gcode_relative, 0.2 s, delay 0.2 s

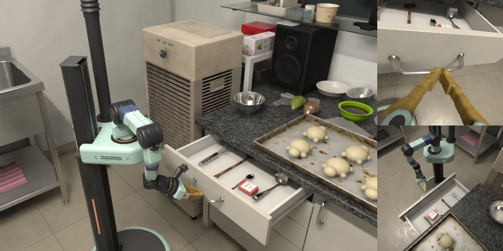R 345 -77 711, 76 34 -55, 41 -91 0, 0. Camera 395 -1060 1593, -8 86 -50, 100 9 0

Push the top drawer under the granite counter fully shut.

G91 G1 X31.7 Y32.2 Z-0.9 A0.9 B-2.0 C-0.8 S0.0
